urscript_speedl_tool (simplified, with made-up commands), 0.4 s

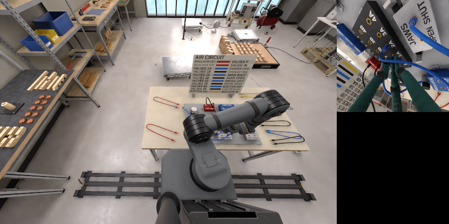R 423 838 422, -7 87 50, 13 50 -85, 15. Base. Head 0 57. Camera 911, 0 84 54, 100 0 0

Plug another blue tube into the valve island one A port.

speedl(in_tool([0.000, 0.007, 0.011, 0.00, 0.00, 0.00]), a=5)
rq_move(254)
set_base([0.000, 0.000, 0.000])
set_head([0.00, 0.00])
